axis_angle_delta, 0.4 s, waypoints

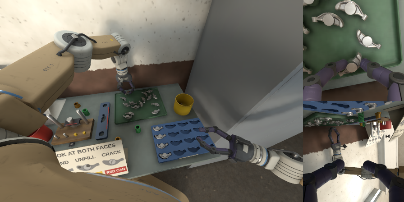R 345 -62 956, 5 99 -12, -99 7 16, 30, tips 0 -23 146, 0 23 146. L 509 396 864, 0 -2 -100, -41 91 -2, 18, tips 0 18 146, 0 -17 146. Base. Head 25 47. Camera 96 32 1347, 62 29 -73, 42 -91 0

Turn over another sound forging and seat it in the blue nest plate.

right position: 0.9 4.8 1.0; rotation: 0.35 0.94 0.05 13.4; gripper: 2.4; thumb: 0.0 0.0 -0.1; index: 0.0 -0.2 0.0
left position: -3.4 -6.1 3.9; rotation: -0.98 -0.02 -0.20 20.4; gripper: 0.4; thumb: 0.0 -1.1 -0.4; index: 0.0 1.5 -0.6
base: 0.0 0.0 -0.1
head: -0.2 0.0
